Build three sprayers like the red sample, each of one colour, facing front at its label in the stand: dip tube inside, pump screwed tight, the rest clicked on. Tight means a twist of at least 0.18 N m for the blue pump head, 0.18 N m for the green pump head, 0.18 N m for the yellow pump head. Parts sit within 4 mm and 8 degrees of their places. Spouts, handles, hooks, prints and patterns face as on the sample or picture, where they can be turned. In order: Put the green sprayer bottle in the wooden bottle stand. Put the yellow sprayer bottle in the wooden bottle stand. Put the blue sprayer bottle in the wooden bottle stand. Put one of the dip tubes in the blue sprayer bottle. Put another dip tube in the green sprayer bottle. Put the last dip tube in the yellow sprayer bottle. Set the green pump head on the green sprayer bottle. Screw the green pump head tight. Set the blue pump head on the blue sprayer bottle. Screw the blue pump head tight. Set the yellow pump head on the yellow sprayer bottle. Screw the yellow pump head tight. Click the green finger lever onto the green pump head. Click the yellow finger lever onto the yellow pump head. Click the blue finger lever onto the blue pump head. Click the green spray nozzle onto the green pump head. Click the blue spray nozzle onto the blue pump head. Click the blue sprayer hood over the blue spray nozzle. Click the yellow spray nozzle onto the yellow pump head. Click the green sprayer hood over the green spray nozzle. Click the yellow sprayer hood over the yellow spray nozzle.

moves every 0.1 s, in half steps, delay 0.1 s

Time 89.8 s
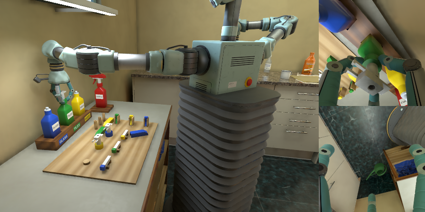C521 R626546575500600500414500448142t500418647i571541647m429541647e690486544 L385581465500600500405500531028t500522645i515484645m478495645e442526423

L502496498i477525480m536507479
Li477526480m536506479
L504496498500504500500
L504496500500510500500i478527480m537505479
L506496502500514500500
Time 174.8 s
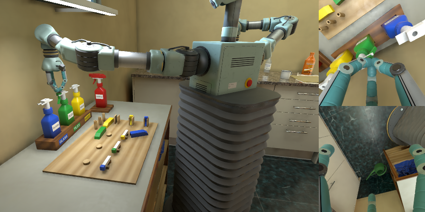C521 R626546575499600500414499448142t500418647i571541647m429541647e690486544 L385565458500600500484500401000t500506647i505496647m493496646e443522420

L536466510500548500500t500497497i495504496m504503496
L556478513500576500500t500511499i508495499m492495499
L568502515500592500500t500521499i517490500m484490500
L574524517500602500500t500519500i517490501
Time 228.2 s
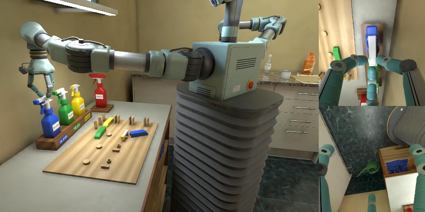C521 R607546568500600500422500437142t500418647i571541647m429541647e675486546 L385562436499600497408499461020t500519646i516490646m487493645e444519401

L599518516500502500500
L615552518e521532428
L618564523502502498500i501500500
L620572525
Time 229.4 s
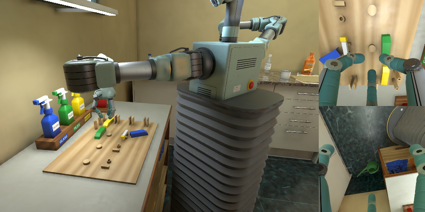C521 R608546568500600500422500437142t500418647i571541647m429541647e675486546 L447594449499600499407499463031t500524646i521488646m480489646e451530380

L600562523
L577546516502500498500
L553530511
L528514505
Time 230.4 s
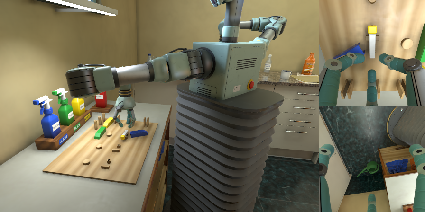C521 R608546568500600500422499437142t500418647i571541647m429541647e675486546 L466607454500600500407500463031t500524646i521488646m480489646e448537387

L498542498
L500540498
L502526498
L500516498502500500500
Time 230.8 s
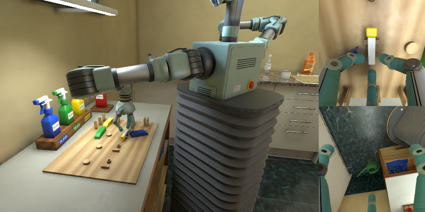C521 R608546568500600500422499437142t500418647i571541647m429541647e675486546 L466613454500600500407500463031t500524646i520489645m480488646e448539388

L498512500i501498503
Li502496504
Li503494505
Li506491506
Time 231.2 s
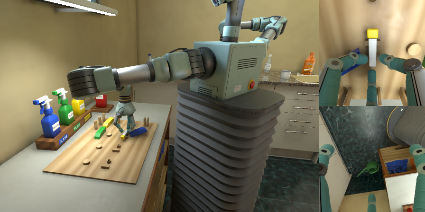C521 R608546568499600500422499437142t500418647i571541647m429541647e675486546 L466614454501600500407501463027t500524646i516495642m480489646e448539387

Lt500505500i512487506m495497500
L502496498t500511500i514489502m490494500
L502488498i509495499
L502486498i504499498
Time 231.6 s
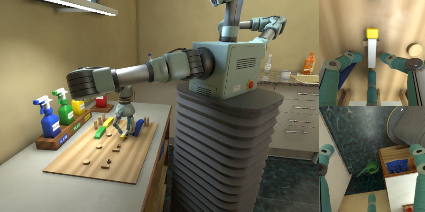C521 R608546568500600500422500437142t500418647i571541647m429541647e675486546 L466615454501600500407501463043t500529646i527483648m476486646e448539388

L502486498i500501499
L500488498
L500488498i500501500
L500486498
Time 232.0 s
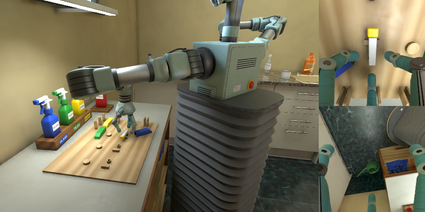C521 R608546568500600500422499437142t500418647i571541647m429541647e675486546 L466613454500600500407500463054t500535646i530482647m470483646e448538387

L502478500500502500500
L505458505500512500500
L513440510500530500500
L524452519500556500500
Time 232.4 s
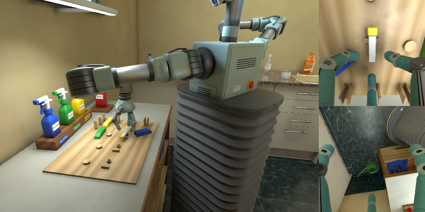C521 R608546568500600500422499437142t500418647i571541647m429541647e675486546 L466609454500600500406500465054t500535646i531482647m470483646e448537387

L533478528500580500500
L538498535500594500500
L540502537500598500500
L540502535500598500500e484500566
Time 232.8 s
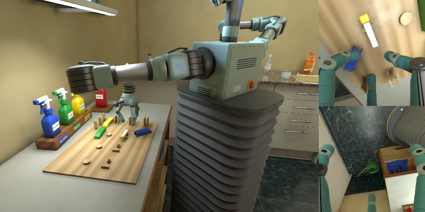C521 R608546568500600500422499437142t500418647i571541647m429541647e675486546 L471604459500600500401500511054t500535646i531482647m470483646e446537394

L538502533500594502500e484496565
L534500531500582500500e487494559
L527500524500566500500
L516500514500540500500
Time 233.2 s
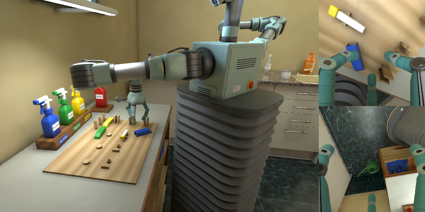C521 R608546568500600500422499437142t500418647i571541647m429541647e675486546 L478604466500600500425500566054t500535646i531482647m470483646e443536406

L508500503502518500500
L502498498
hold
hold
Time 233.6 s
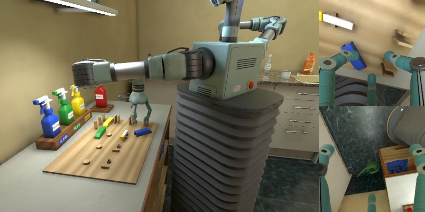C521 R608546568500600500422499437142t500418647i571541647m429541647e675486546 L480604468500600500438500578054t500535646i531482647m470483646e442536409

B497503498
B488512492
B476523485
B467531479
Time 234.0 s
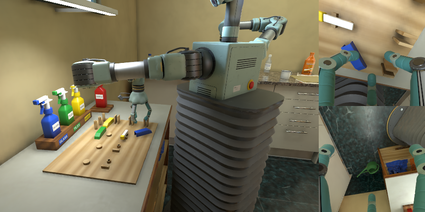C521 R609547567499600499422499438142t500418647i571541647m429541647e676486543 L480604467500600500438500579054t500535646i531482647m470483646e442536407

B464535477
B466533479
B474525484
B487512492
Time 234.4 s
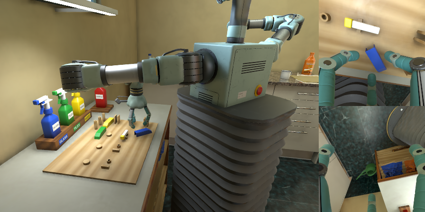C521 R615545538499600501418500443142t500418647i571541647m429541647e680486512 L479604449500600501444499583054t500535646i531482647m470483646e437536394

hold
hold
hold
hold
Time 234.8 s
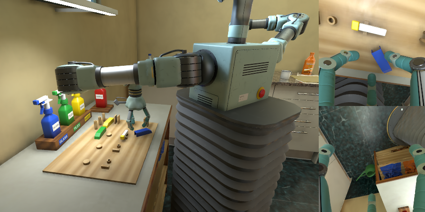C521 R615547540499600499417499444142t500418647i571541647m429541647e680486511 L479605451500600500445500583054t500535646i531482647m470483646e437536395

hold
hold
hold
hold
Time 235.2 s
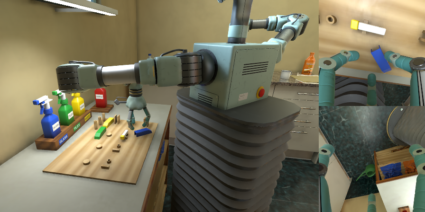C521 R615546538499600500417500444142t500418647i571541647m429541647e681486511 L479604449500600501444499583054t500535646i531482647m470483646e437536394

hold
hold
hold
E496500
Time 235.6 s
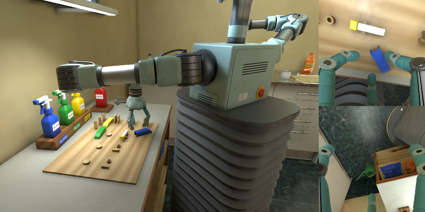C521 R615546539500600500417499444142t500418647i571541647m429541647e680486511 L479605450500600500444500583054t500535646i531482647m470483646e437536394

E478501
E455502
E440503
E447502
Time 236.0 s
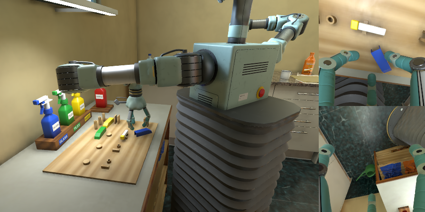C521 R615546538499600500417499444142t500418647i571541647m429541647e681486511 L479604449500600500444500583054t500535646i531482647m470483646e437536394

hold
hold
hold
hold
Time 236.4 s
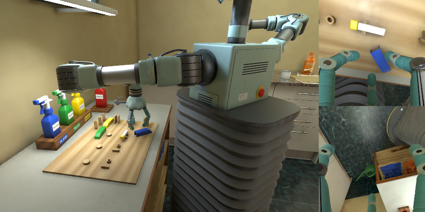C521 R615546538500600500417499444142t500418647i571541647m429541647e680486511 L479604450500600500444500583054t500535646i531482647m470483646e437536394

hold
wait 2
L510498506500524500500
L517500513500546500500
L515498511500542500500
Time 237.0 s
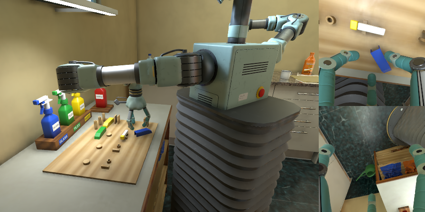C521 R615546538500600500417499444142t500418647i571541647m429541647e680486511 L480604450500600500452500588054t500535646i531482647m470483646e437536397

hold
L502498498
hold
hold
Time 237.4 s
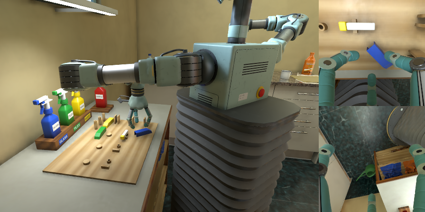C521 R615546539499600500417499444142t500418647i571541647m429541647e680486511 L481604452500600500464500593054t500535646i531482647m470483646e437536398

L502498498
L504500501500498500500
L517512513500484500500
L530526522500470500500
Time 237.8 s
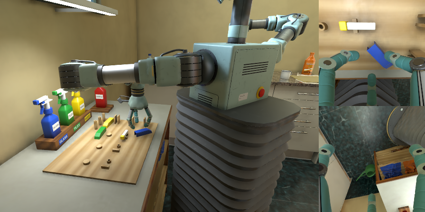C521 R615546538500600500417499444142t500418647i571541647m429541647e680486511 L482605451500600500464500593054t500535646i531482647m470483646e437536398

L531544522500470500500
L521552514500480500500
L512548506500490500500
L504538499
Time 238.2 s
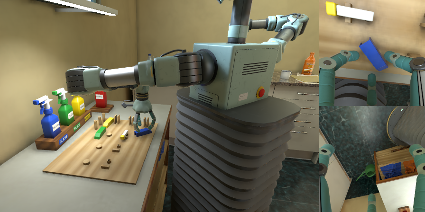C521 R615546539499600500417499444142t500418647i571541647m429541647e680486511 L486612455500600500449500586054t500535646i531482647m470483646e438543406

L502520498
hold
hold
L500498498
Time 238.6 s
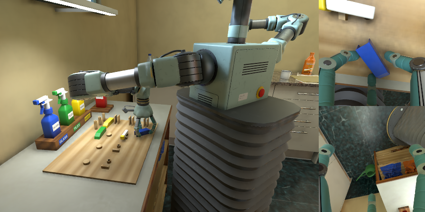C521 R615546538499600500417499444142t500418647i571541647m429541647e681486511 L487617456500600500448500585054t500535646i531482647m470483646e438546406

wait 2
Lt500497500i496502500m503502500
Lt500489500i489506500m510506500
Lt500489500
Lt500497499i495503498m505503498
Lt500495498i492505497m508505497
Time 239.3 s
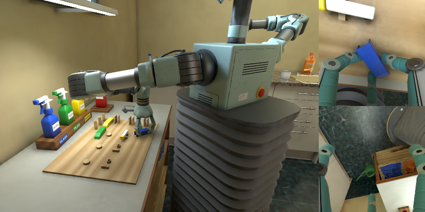C521 R615546538499600500417499444142t500418647i571541647m429541647e681486511 L487617456500600500448500585037t500527647i523487647m477487647e438546406

Lt500492497i491506496m509506496
L500492498m507505497
L489464496500498500500t500490497i495506498m505505498
L472434492500492500500i498506499m502506499
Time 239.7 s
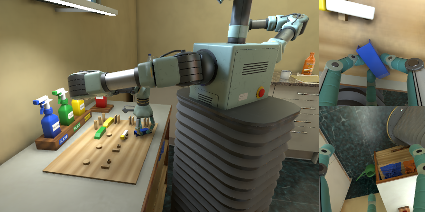C521 R615546538499600500417499444142t500418647i571541647m429541647e681486511 L487617456500600500447500585028t500526646i516488645m484488644e438546406

L437420483500482500500m501506499
L406422476500472500500t500491497i495505497m505505497
L385426470500466500500
L378428470500464500500
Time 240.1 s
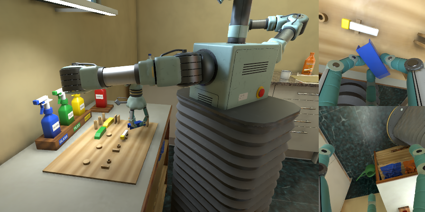C521 R615546538499600500417499444142t500418647i571541647m429541647e681486511 L474603453500600500437500577026t500526646i514488644m485488644e437535391

L377428470500464500500
L377428472500466502500
L379428472500466502500i498506498m501505499
L379426472500464502500
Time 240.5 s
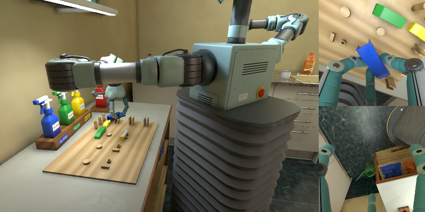C521 R615546538499600500417499444142t500418647i571541647m429541647e680486511 L453591448501600500422500563025t500526646i513488644m487489643e438529379

L381426471500464500500
L379428472498464500500
L379428472498466500500e501470504
L379428472498466502500
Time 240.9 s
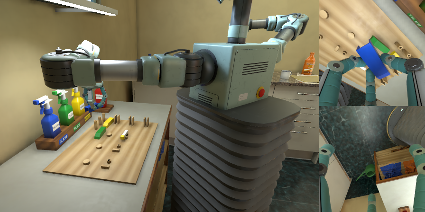C521 R615546538500600500417499444142t500418647i571541647m429541647e680486511 L427576442501600500409501541025t500526646i513489644m487489643e440524373

L379428472500468502500
L381430471500470502500
L385434470498474502500
L396440474498480502500
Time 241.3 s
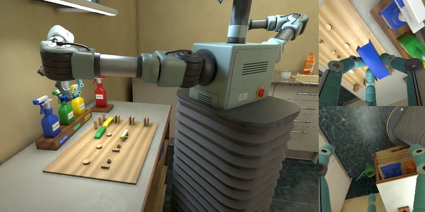C521 R615546538500600500417500444142t500418647i571541647m429541647e681486511 L407565438501600501403501523025t500526646i513489643m487489643e439519376

L419454479498486502500i499506499m501506499
L446468486
L472482492
hold
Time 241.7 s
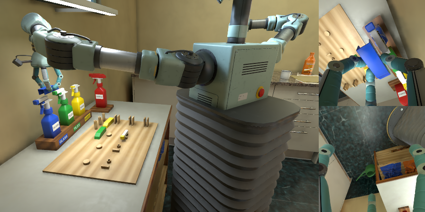C521 R615546538500600500417500444142t500418647i571541647m429541647e681486511 L390556434501600500401501513025t500526646i513489644m486489644e438513385

hold
hold
hold
hold
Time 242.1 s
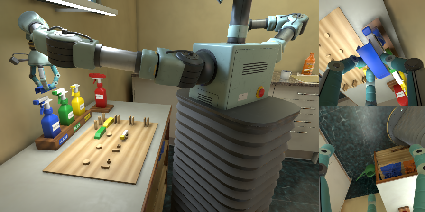C521 R615546538500600500417500444142t500418647i571541647m429541647e681486511 L388555433500600500401500513025t500526646i513489644m486489644e438513386

L504498501
hold
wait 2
L493510497501496504500
L485522497502494508500i500506499
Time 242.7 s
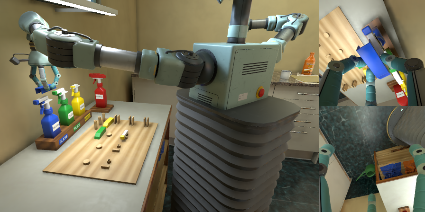C521 R615546538500600500417500444142t500418647i571541647m429541647e681486511 L389555433500600500401500513025t500526646i513489644m486489644e438513386

L485532497502494510500
L489532498502496508500
L495530497
L500522498i498505498m502505498
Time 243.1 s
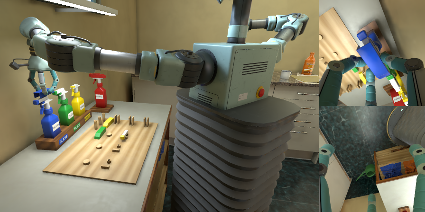C521 R615546538500600500417500444142t500418647i571541647m429541647e681486511 L385561433495600501401495509025t500526646i513489644m487489644e438517384

L502512500
hold
hold
hold
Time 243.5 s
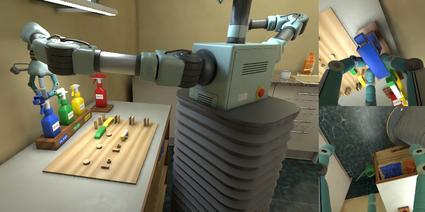C521 R615546538500600500417500444142t500418647i571541647m429541647e681486511 L385564433495600501401495509024t500526646i513489644m487489643e438518384

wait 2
L506498499498500519500
L506500499498500535500
L507506496499500531500
L505510497
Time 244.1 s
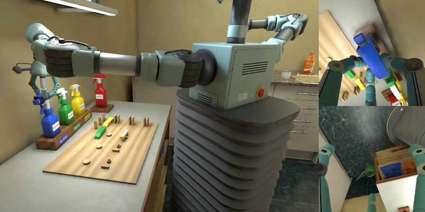C521 R615546538500600500417500444142t500418647i571541647m429541647e681486511 L385564433484599500402484509024t500526646i513489644m487489643e438519380

hold
L500504500500500500500
hold
hold
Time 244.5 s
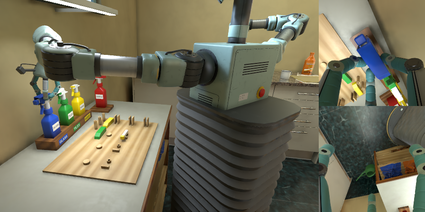C521 R615546538499600500417499444142t500418647i571541647m429541647e680486511 L385565433478597500403478509024t500527646i513489643m487489643e439521377

hold
Lt500492497i500504499m500504500
L502500500t500498499i506500502m494500502
L502498500t500504500i513496503m487496503
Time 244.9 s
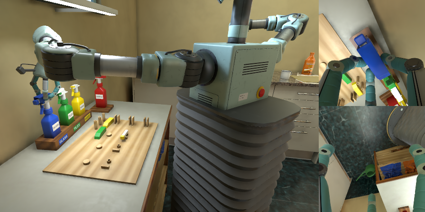C521 R615546538500600500417499444142t500418647i571541647m429541647e680486511 L385566433478597500403478509025t500527647i513489643m487489643e439521377

L502494500t500505500i515495503m485495503
L502484498t500505500i513495502m486495502
L502472498t500503500i506497501m494497501
L503464497t500501500i502499500
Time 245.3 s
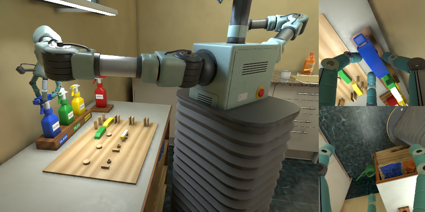C521 R615546538500600500417500444142t500418647i571541647m429541647e681486511 L385564433478598500403478509049t500532647i528484646m472484646e439520377

L502464500500500498500
L498468500500500490500m500501500
L495478503500500482500
L491488506500500471500
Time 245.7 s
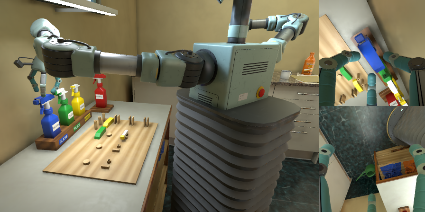C521 R615546538500600500417500444142t500418647i571541647m429541647e681486511 L385559433480598500402480509050t500533647i529484646m471483646e439518379

L490496508499500467500
L493498506501500475500
hold
L503496497
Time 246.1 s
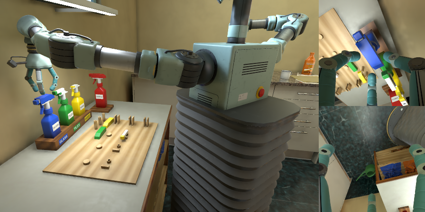C521 R615546538500600500417500444142t500418647i571541647m429541647e681486511 L383558435499600500400499509050t500533647i529484646m471484646e438514391

hold
hold
hold
L502500500t500496500i497502500m503501500
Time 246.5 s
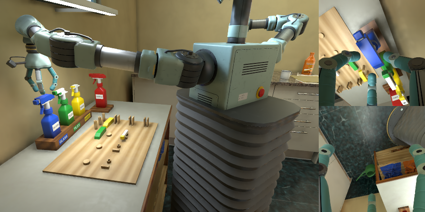C521 R615546538500600500417500444142t500418647i571541647m429541647e681486511 L384558434500600500400500509050t500533647i529484646m471484646e438514391

L502502500t500495500i496502500m504502500
L502502500t500495500m504502500
L502502498t500495500i496502500m504502500
Lt500495500i496502500m504502500
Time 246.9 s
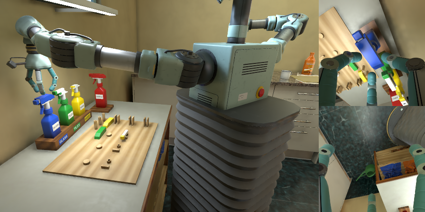C521 R615546538500600500417500444142t500418647i571541647m429541647e681486511 L383559435500600500400500509041t500528647i525486646m475486646e437514391

L502502498t500495500i496502500m504502500
L502502500t500495500i496502500m504502500
L502502500500500498500t500495500i496502500m504502500
L504502499t500495500i496502500m504502500
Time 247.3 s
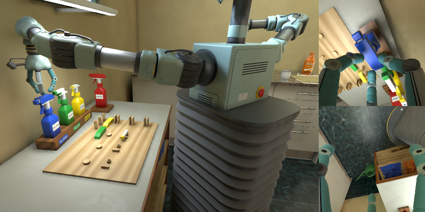C521 R615546538500600500417500444142t500418647i571541647m429541647e681486511 L383560435500600500400500509031t500522647i521488646m479488646e437514391

L504502499t500495500i496502500m504502500
L504502499t500495500i496502500m504502500
L502502498t500495500i496503500m504502500
L502508498t500495500i496503500m504502500
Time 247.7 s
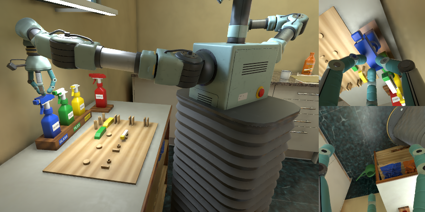C521 R615546538500600500417500444142t500418647i571541647m429541647e681486511 L383560435500600500400501509020t500516647i516490646m483490646e437515392

L502512498t500495500i496503500m504503500
L502516500500502500500t500495500i496502500m504503500
L502520498t500500499i496502500m504502500
L502526498500502500500t500500499i497502500m504502500
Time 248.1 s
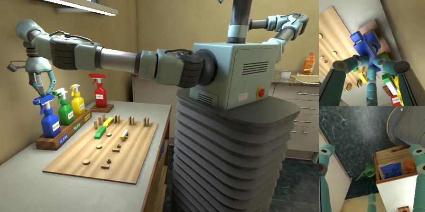C521 R615546538499600500417499444142t500418647i571541647m429541647e681486511 L383562435500600500400500510008t500511647i511494646m489494646e437516391

L500532498i497501501m503502501
L499530496i498500501m502501501
L499526496t500501501i499500502m501500502
L497510497i499500502m502500502
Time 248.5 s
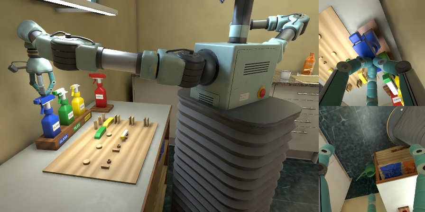C521 R616546538499600500417499444142t500418647i571541647m429541647e680486511 L384562435499600501401499510001t500511646i507497645m494497645e437516391

L497492497497498497500i498500502
L497490497i497500501m503500501
L501490496500498500500t500495498i496500498m504501498
Lt500491496i491503494m509504494
